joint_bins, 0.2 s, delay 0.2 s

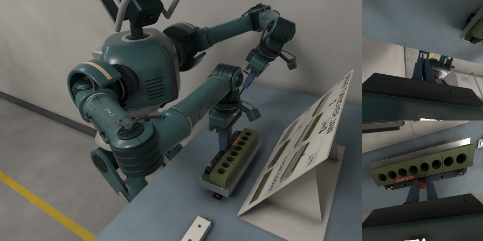R joints 94 29 -85 115 -84 96 -94, 370 -65 94, 0 -1 -100, 0 -100 1, 17. L joints 108 45 -93 108 -51 107 -111, 331 179 171, -43 1 -90, 0 -100 -1, 5. Torso joints 326. Base. Camera 629 -627 586, -49 68 -55, 83 55 -6

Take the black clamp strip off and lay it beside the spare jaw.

131 127 131 127 132 131 128 0 128 128 128 128 128 128 128 0 128 128 128 128
